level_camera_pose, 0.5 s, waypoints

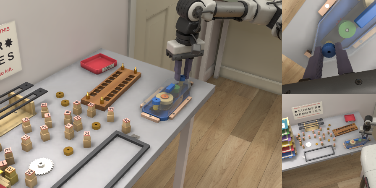R 161 545 992, 0 100 0, -91 0 -42, 23. Camera 602, 3 53 85, 100 -5 0
R540636498500600500409500458023

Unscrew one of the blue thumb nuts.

R540636498500600500495500400015
